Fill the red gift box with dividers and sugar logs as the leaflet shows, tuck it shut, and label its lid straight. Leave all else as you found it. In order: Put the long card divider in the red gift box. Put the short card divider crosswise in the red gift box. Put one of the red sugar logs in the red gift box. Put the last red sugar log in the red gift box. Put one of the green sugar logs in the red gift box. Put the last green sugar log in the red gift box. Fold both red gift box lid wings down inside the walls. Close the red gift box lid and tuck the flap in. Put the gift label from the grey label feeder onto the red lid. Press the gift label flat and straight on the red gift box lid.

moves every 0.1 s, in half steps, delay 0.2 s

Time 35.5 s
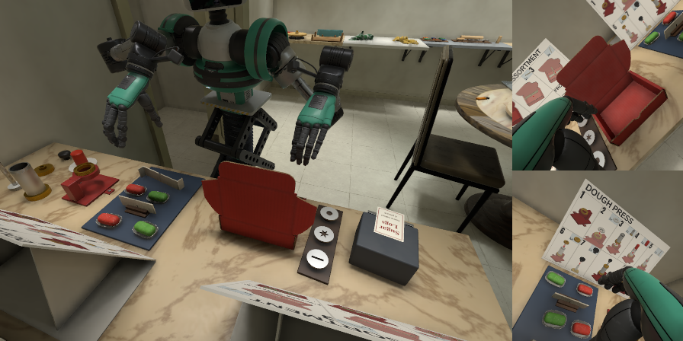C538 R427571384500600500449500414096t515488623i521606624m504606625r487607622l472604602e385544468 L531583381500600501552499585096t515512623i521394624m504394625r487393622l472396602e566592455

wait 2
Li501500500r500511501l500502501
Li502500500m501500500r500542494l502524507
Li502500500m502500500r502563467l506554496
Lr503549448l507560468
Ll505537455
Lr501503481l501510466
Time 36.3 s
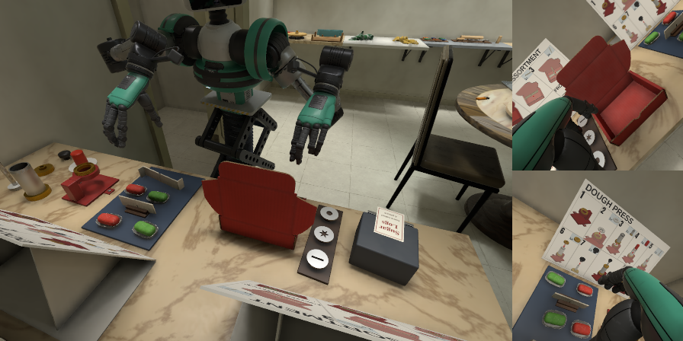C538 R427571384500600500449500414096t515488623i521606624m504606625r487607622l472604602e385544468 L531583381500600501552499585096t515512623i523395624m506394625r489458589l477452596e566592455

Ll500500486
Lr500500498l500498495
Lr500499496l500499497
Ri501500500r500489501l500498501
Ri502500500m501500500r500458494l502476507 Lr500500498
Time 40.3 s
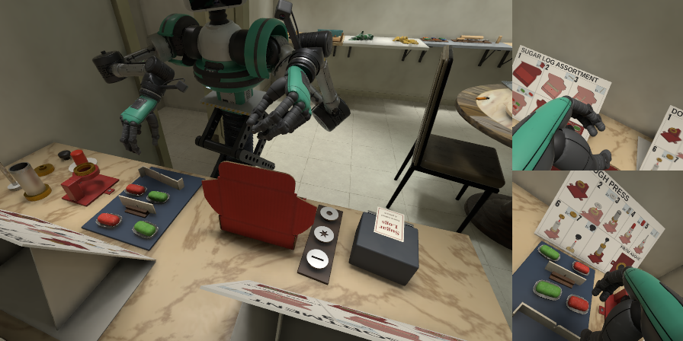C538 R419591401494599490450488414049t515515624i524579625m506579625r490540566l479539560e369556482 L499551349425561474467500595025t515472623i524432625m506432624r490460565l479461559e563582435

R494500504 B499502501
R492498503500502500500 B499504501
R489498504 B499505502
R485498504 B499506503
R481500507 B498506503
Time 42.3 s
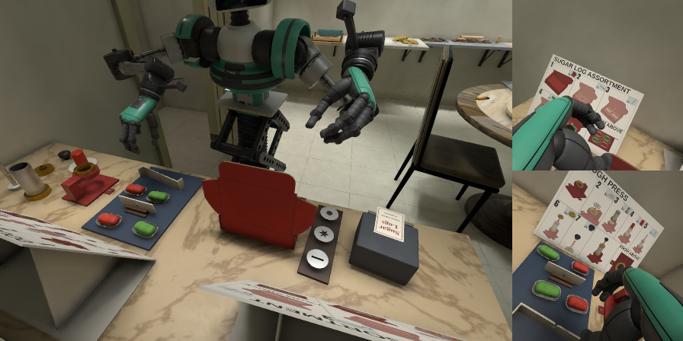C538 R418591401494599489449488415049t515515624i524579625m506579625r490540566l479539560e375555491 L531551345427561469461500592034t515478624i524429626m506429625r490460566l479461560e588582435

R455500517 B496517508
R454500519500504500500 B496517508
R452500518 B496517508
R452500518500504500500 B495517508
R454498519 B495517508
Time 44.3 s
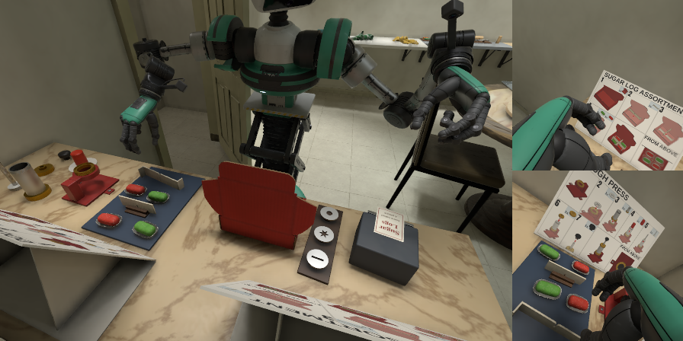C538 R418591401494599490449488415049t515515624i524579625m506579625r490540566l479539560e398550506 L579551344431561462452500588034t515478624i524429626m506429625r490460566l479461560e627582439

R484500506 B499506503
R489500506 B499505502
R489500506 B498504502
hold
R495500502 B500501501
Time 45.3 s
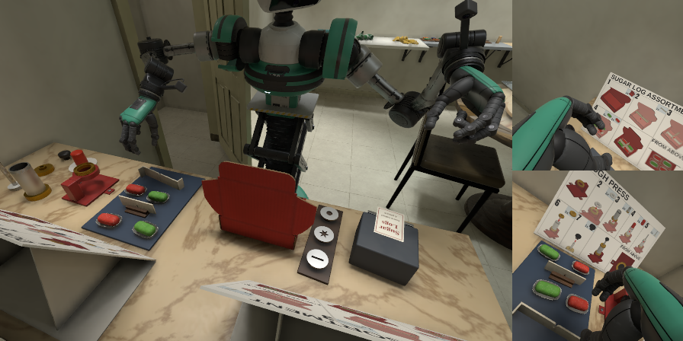C538 R418591401494599490450488414049t515515624i524579625m506579625r490540566l479539560e401549507 L584551344431562461451500587034t515478624i524429626m506429625r490460566l479461560e631582440

R502522501t500507500i500493500m500493500
R502540501t500510500i500490500m500495500
R500552500t500506500i500494500m500495500
R502560501t500504500i500495500m500495500
R502558501t500504500i500496500m500495500
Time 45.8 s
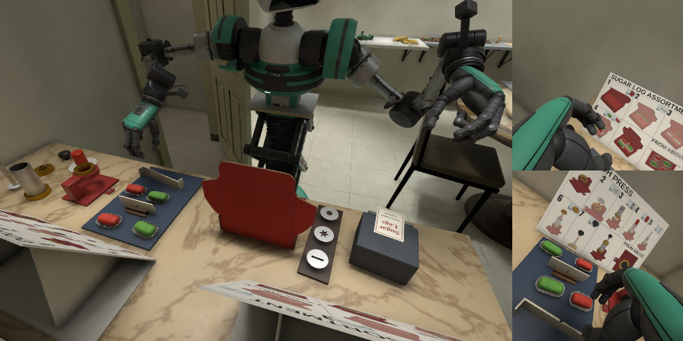C538 R419599401494599490450488414034t515523624i524570625m506573625r490540566l479539560e401551507 L584551344431562461451500587034t515478624i524429626m506429625r490460566l479461560e631582440

R502546501m500495500
R502530501t500508498i499496499m500496499r500500499l500500499
Rt500501500i500499500m500498500r499500500l499500500
R502504501
hold
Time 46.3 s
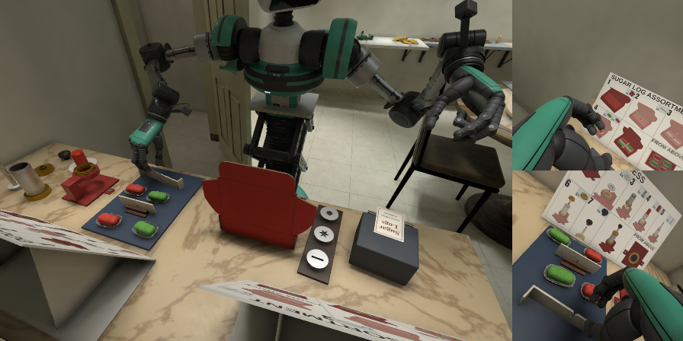C538 R419609401494599490450488414021t515529624i523565625m506566625r490540566l479539559e401554506 L584551344431562461451500587034t515478624i524429626m506429625r490460566l479461560e631582440

Rl501500500
R500500500
R500508500
R500518500
R500530500
R500536500
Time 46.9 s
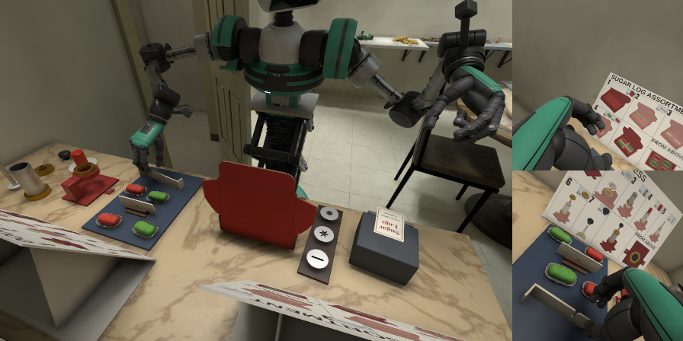C538 R419611401494599490450488414024t515527625i524566625m506566625r490540566l479539560e401555506 L584551344431562461451500587034t515478624i524429626m506429625r490460566l479461560e631582440

R500530500
R500518500
R499508502
hold
R500500500
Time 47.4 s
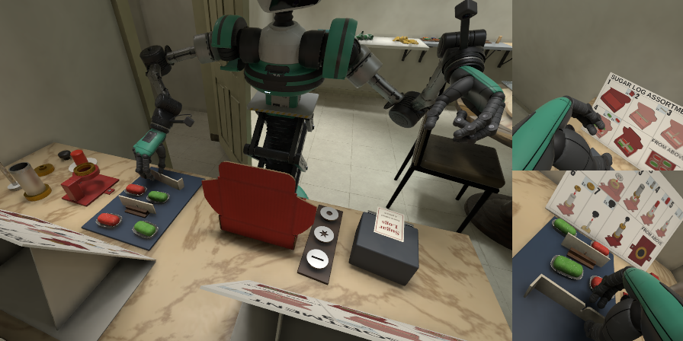C538 R419618401494599490450488414024t515527625i524566625m506566625r490540566l479539560e402557505 L584551344431562461451500587034t515478624i524429626m506429625r490460566l479461560e631582440

Rt500503500i500497500m500497500
Rt500506500i500495500m500495500
Ri500495500m500495500
Rt500505500i500495500m500495500
Rt500505500i500495500m500495500
Rt500505500i500495500m500495500
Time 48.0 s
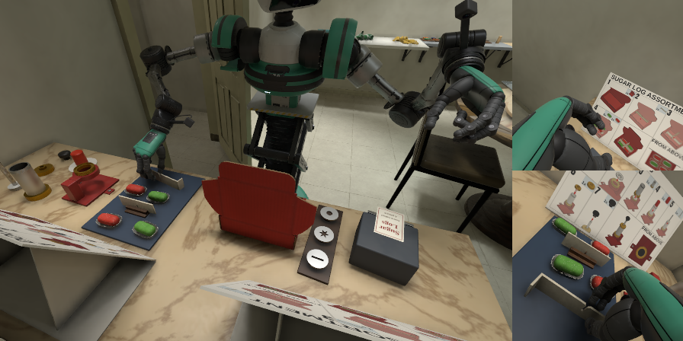C538 R419618401494599490450488414014t515532625i524561625m506561625r490540566l479539560e402557505 L584551344431562461451500587034t515478624i524429626m506429625r490460566l479461560e631582440

Rt500505500i500494500m500495500
Rt500505500i500494500m500495500
Rt500505500i500495500m500495500
Rt500503499i499498499m500499499
Rt500507497i499497498m500497498r500501498l500501498
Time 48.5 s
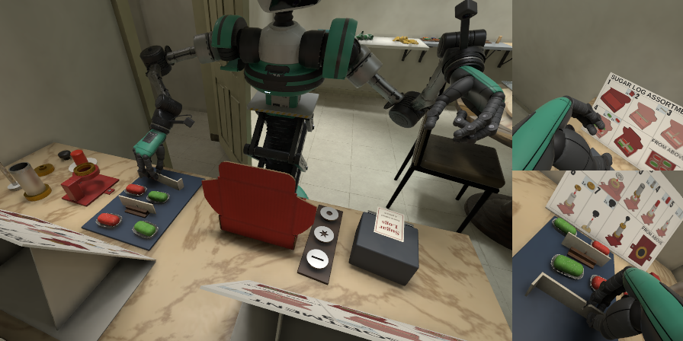C538 R419618401494599490450488414001t515538625i524554626m506554626r490540566l479539560e402557505 L584551344431562461451500587034t515478624i524429626m506429625r490460566l479461560e631582440

Rt501510496i498496498m500497497r501500497l501500497
Rt501509497l501500497
R500498500t501509497i499495498m500495498r500500497l501500497
R500490500r500500497
R500480500r500500497l500500498
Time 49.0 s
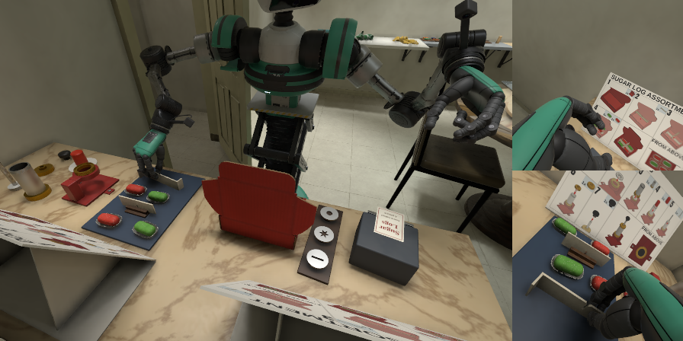C538 R419618401494599490450488414000t515540624i523553626m506554625r491540563l479539557e402557505 L584551344431562461451500587034t515478624i524429626m506429625r490460566l479461560e631582440

R504466500r500500497l500500498
R511456496
R530458487500498500500r500501497l500501498e501490478
R553464476500496500500e503498460
R576474464500496500500e510510439
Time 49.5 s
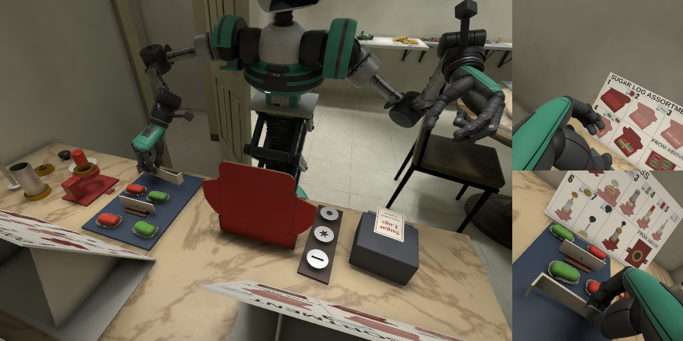C538 R421610400494599489450488414000t515539624i524553625m507553625r491540559l479539553e402555504 L584551344431562461451500587034t515478624i524429626m506429625r490460566l479461560e631582440

R592484458500494500500r499501499l500501499e517518424
R598486455500494500500e524518419
R597490456500494500500e530518415
R597486456500494500500r500501499l500501499e536514416
R599488457500494500500e543512416
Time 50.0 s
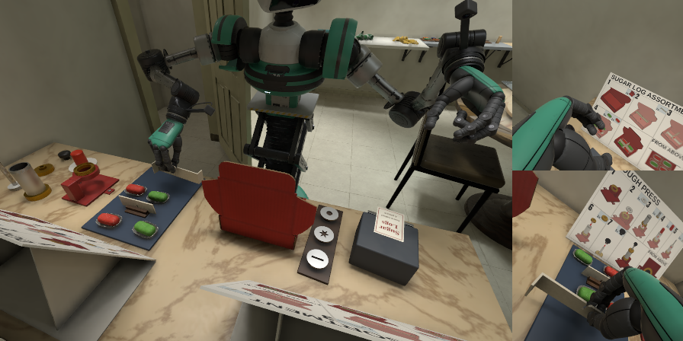C538 R442605390495599489454488412000t515539624i524553625m507553625r490541557l478541551e406559485 L584551344431562461451500587034t515478624i524429626m506429625r490460566l479461560e631582440

R598490455500494500500e548510419
R597496452500492500500e554510421
R597500452500492500500e561510425
R595498451498494499500e566506429
R595498451498494499500e570504433
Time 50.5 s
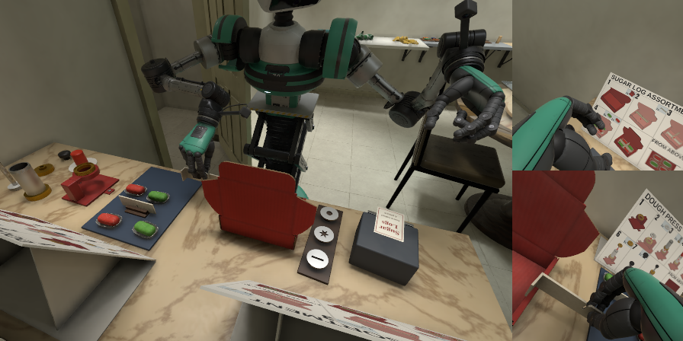C538 R468603378495599490459489409000t515539624i524553625m507553625r490542556l478542551e420562464 L584551344431562461451500587034t515478624i524429626m506429625r490460566l479461560e631582440

R594500453497494501500e575502437
R591502454499494502500e576500445
R583500459500494500500e572498454
R562500469
R540498479498498499500
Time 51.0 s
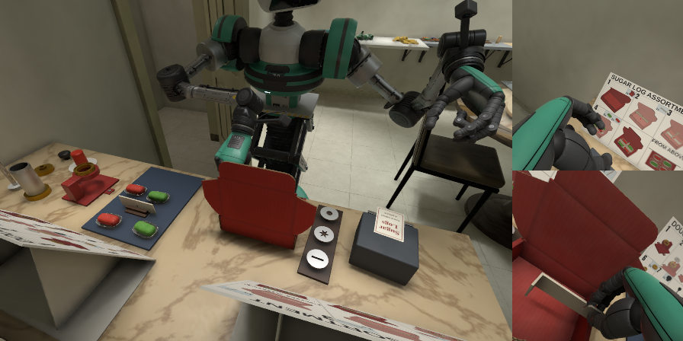C538 R493603366495599490464488407000t515539624i524553625m507553625r490542556l478542551e439562448 L584551344431562461451500587034t515478624i524429626m506429625r490460566l479461560e631582440

R518500490
hold
R500500500
hold
hold
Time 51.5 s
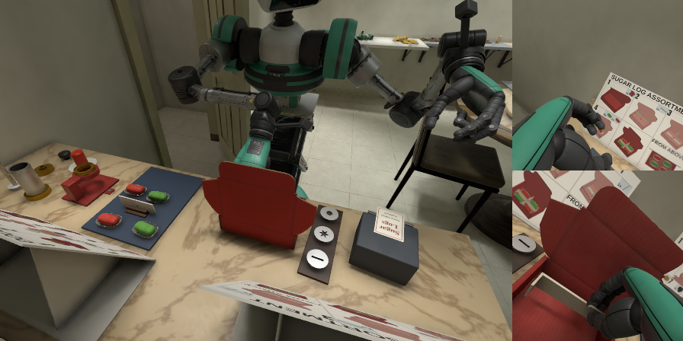C538 R500603362495599489466488407000t515539624i524553625m507553625r490542556l478542551e445562445 L584551344431562461451500587034t515478624i524429626m506429625r490460566l479461560e631582440

R501508498
R502520496503500499500
R503534493506500501500
R502540490
R501542494504500502500t502509497i499496499r500501500
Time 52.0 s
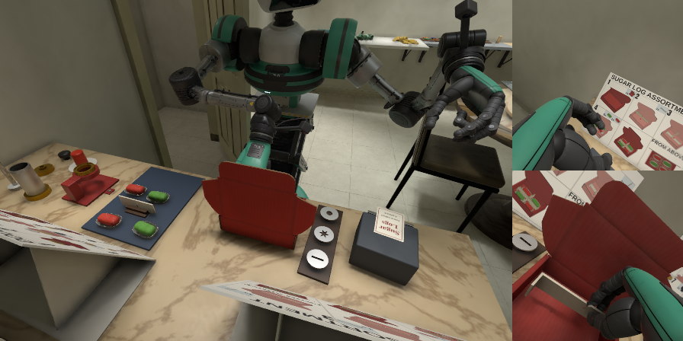C538 R501607361496600491466490407000t515539624i524553625m507553625r490542556l478542551e446563445 L584551344431562461451500587034t515478624i524429626m506429625r490460566l479461560e631582440

R501538498
R500532500
R500530500e504506502
R500522500
R500514500t501507498i499496499m499496498
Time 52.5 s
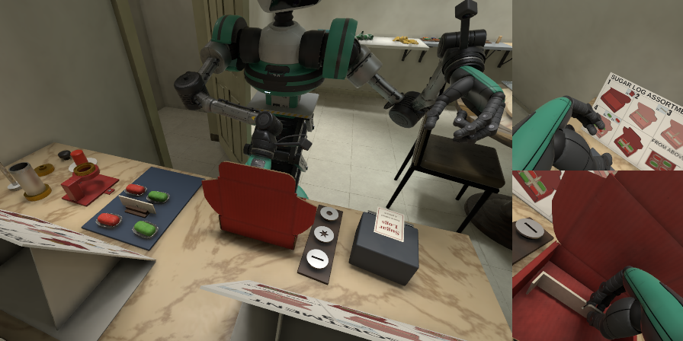C538 R501617360495600493466492406000t516539624i524553626m507553625r490543556l478542551e449567445 L584551344431562461451500587034t515478624i524429626m506429625r490460566l479461560e631582440

R499508502t500502499i500499499m500499499
Rt500499500i500501500m500501500
Rt500499500i500502500m500502500
Rt500499500i500502500m500502500
Rt500498500i500503500m500502500
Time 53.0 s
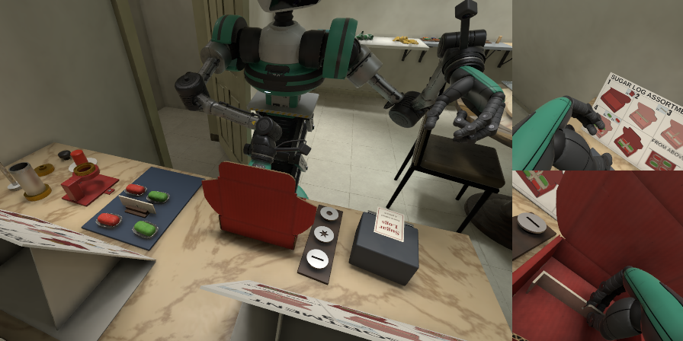C538 R501619360495600493466491406002t516538625i524555626m507554625r490543556l478542551e449567445 L584551344431562461451500587034t515478624i524429626m506429625r490460566l479461560e631582440

Rt500495500i500507500m500506500r500499501l500499501
Rm500506500r500499502
Rr500498506l501498505
Ri500501500r500499504l501499504
Rr500498504l501499506
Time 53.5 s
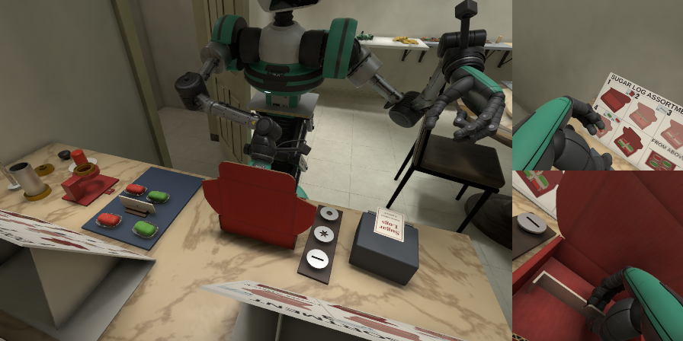C538 R501619360495600493466491406013t516533625i524562626m507561625r490541559l478541553e449567445 L584551344431562461451500587034t515478624i524429626m506429625r490460566l479461560e631582440

Rr500498503
Rt499500500r500499503l500499503
hold
Rr500501502l500500501
R500498500
R500488500
R500474500
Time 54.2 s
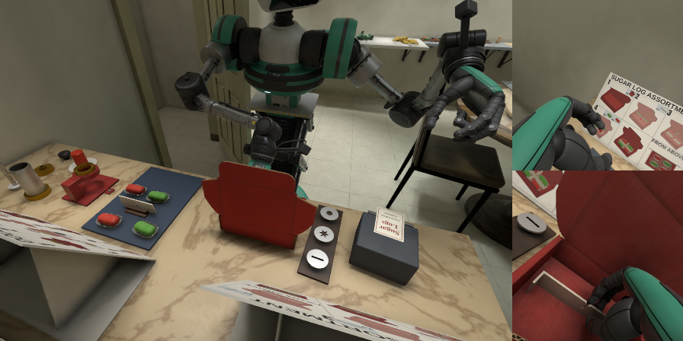C538 R501619360495600493466491406014t515533624i524562626m507562625r490540565l478539559e449567445 L584551344431562461451500587034t515478624i524429626m506429625r490460566l479461560e631582440

R496454505
R489438510
R473438525501500503500
R458446540502500505500e449474514
R436460548503500508500
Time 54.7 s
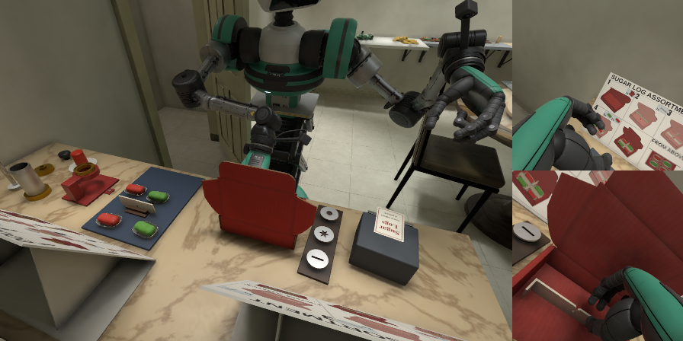C538 R499608361495600492466491407014t515533624i524562626m507562625r490540566l479539559e444563446 L584551344431561461451500587034t515478624i524429626m506429625r490460566l479461560e631582440

R421472547503500508500
R409484544503500508500
R403490539503500508500t500499500e430488552
R401494534503500508500e436484554
R402494528503500508500t500498500i499501500m500502500e442486555
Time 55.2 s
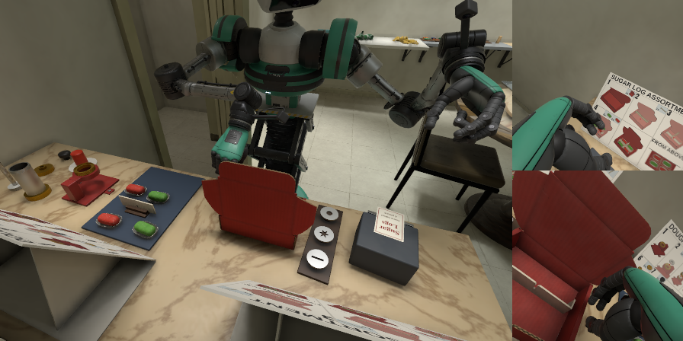C538 R483600372489599493466490406014t515533624i524562626m507562625r490540566l479539559e430560453 L584551344431561461451500587034t515478624i524429626m506429625r490460566l479461560e631582440

R400496516503500508500e453488551
R399498504503500508500t500498500i500502500e461490546
R399500491503500508500m500501500e469488539
R398504482501500507500t500498500i500502500m500502500
R398504478500500509500i500502500
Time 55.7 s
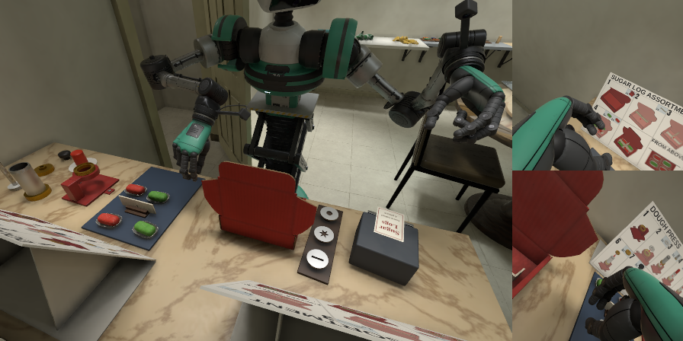C538 R453599377481598496467489406018t515530625i524563626m507564625r490540566l479539559e414556469 L584551344431561461451500587034t515478624i524429626m506429625r490460566l479461560e631582440

R397504479500500509500t501498500m500502500
R399504480501500507500i500502500
R401508481501500507500t500499500
R412520482e493496510
R425532486500500504500
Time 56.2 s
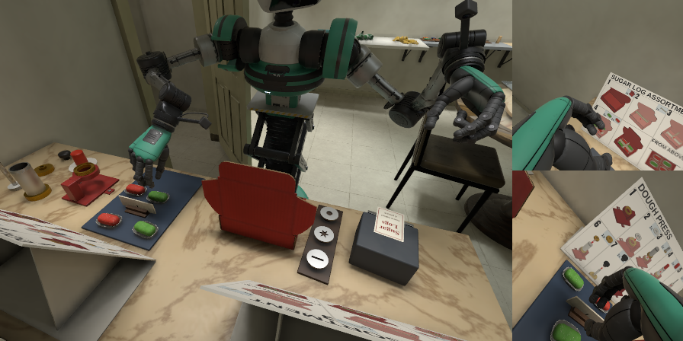C538 R426600372474597497468489406023t515528625i524566626m507566625r490540566l479539559e410555475 L584551344431561461451500587034t515478624i524429626m506429625r490460566l479461560e631582440

R448532489
R469526495
R486514498
hold
hold
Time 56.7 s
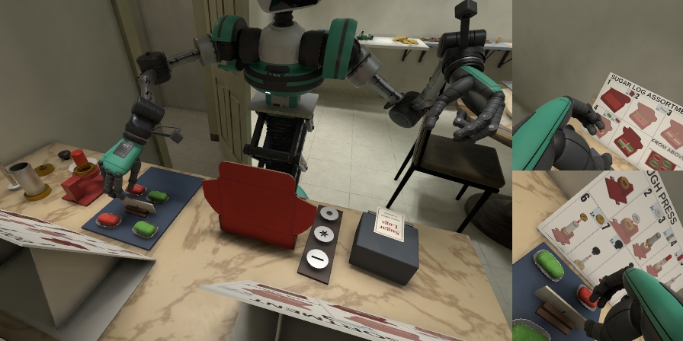C538 R411607369472596498468489406024t515528625i524567626m507566625r490540566l479539559e410556476 L584551344431562461451500587034t515478624i524429626m506429625r490460566l479461560e631582440

hold
R501508503
R501518503
R501528503
R500532500
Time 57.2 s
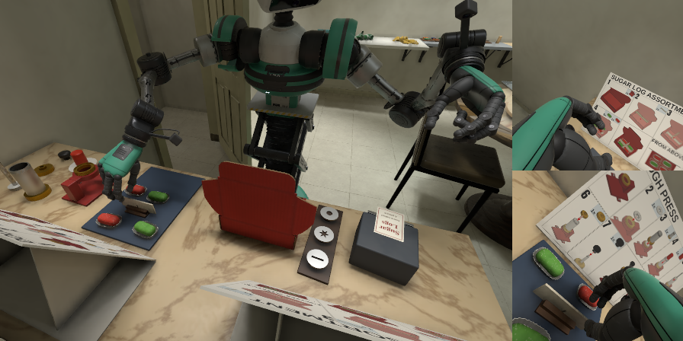C538 R411610369472596497468488406024t515528625i524567626m507566625r490540566l479539559e410557476 L584551344431562461451500587034t515478624i524429626m506429625r490460566l479461560e631582440

R500528500
R502518501
R502508501
hold
hold
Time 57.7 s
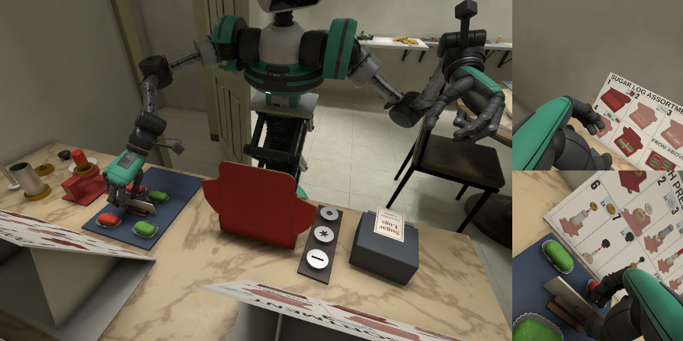C538 R411616369472596497468488406024t515528625i524567626m507566625r490540566l479539559e411560476 L584551344431562461451500587034t515478624i524429626m506429625r490460566l479461560e631582440

Rt500504500i500496500m500497500
Rt500506500i500494500m500495500
Ri500494500m500495500
Rt500505500i500493500m500495500
Rt500505500i500493500m500495500
Rt500505500i500493500m500494500
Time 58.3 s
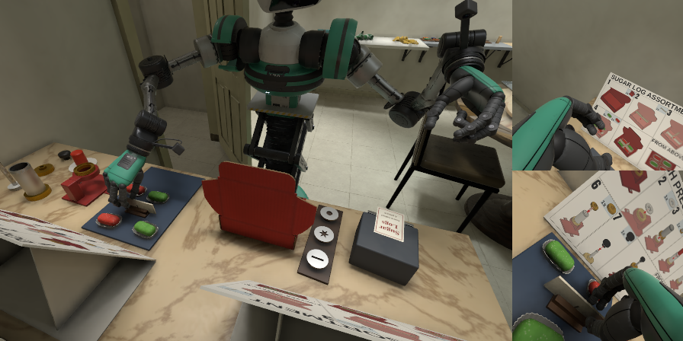C538 R411616369472596497468488406013t515533625i524561626m507561625r490540566l479539559e411560476 L584551344431562461451500587034t515478624i524429626m506429625r490460566l479461560e631582440

Rt500505500i500493500m500494500
Rt500505500m500494500
Rt500502499m500499499
Rt501507497i499496498m499498498r500500499l500500499
Rt501510496i498495498m499497498r500500497l501500497
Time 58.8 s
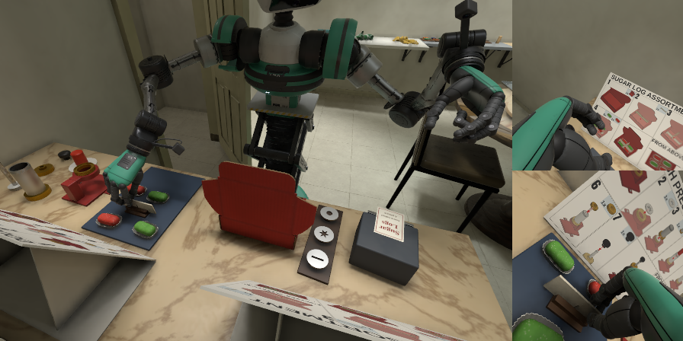C538 R411615369472596497468488406000t515538625i524553626m507553626r490540566l479539559e411560476 L584551344431561461451500587034t515478624i524429626m506429625r490460566l479461560e631582440

hold
Rm500496498r500500497l501501497
Ri499495498r500500497
Rr500500497l500500498
Rr500500497l500500498
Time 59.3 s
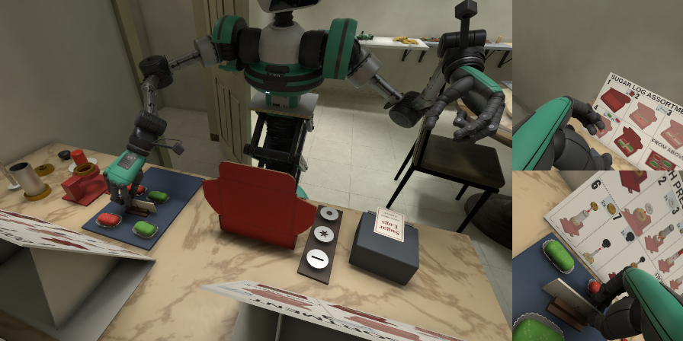C538 R411616369472596497468488406000t515539624i524552626m506554625r490540562l479540556e411560476 L584551344431562461451500587034t515478624i524429626m506429625r490460566l479461560e631582440

R500496500
R500492500r500501498l500501498
R500486500
R500480500
R500470500r499501498l500501498
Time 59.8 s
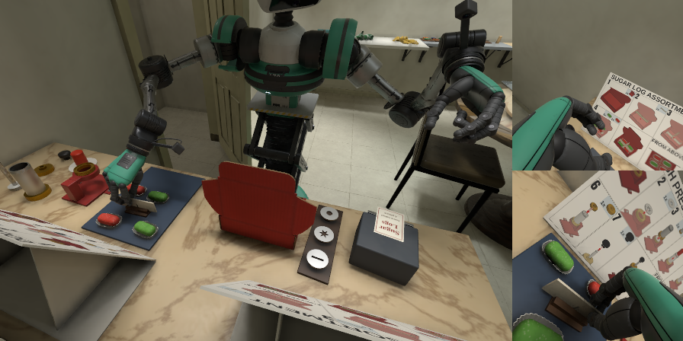C538 R411615369472596497468488406000t515539624i524552626m506554625r491540558l479541553e411559476 L584551344431562461451500587034t515478624i524429626m506429625r490460566l479461560e631582440

R499464502
R499466502
R500472500r500502499
R500484500
R500494500
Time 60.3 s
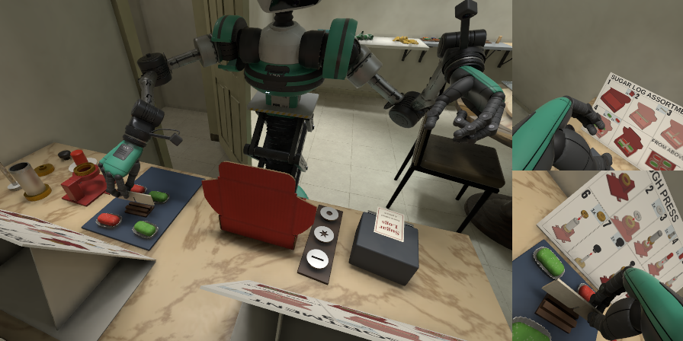C538 R411607369472596497468488406000t515539624i524552626m506554625r490542556l478542551e410557476 L584551344431561461451500587034t515478624i524429626m506429625r490460566l479461560e631582440

hold
hold
R508496502500498500500e499494502
R520492505500492500500e496490505
R541488508500482500500
R559492511500474500500
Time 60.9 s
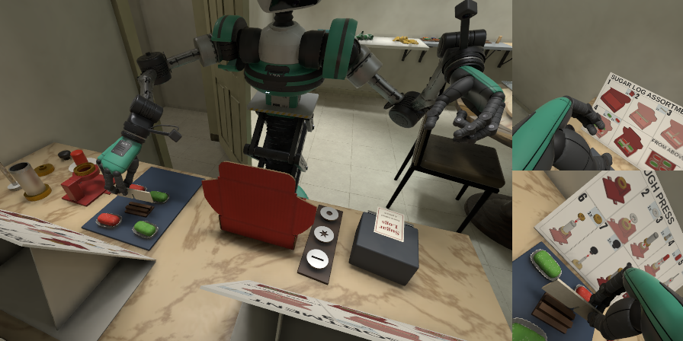C538 R412605369472596497470488405000t515539624i524552626m506554625r490543556l478542551e409555477 L584551344431562461451500587034t515478624i524429626m506429625r490460566l479461560e631582440

R570490515500468500500
R576492517500464500500
R581492515500462500500
R582494518501462498500
R582494518501462498500e498494505
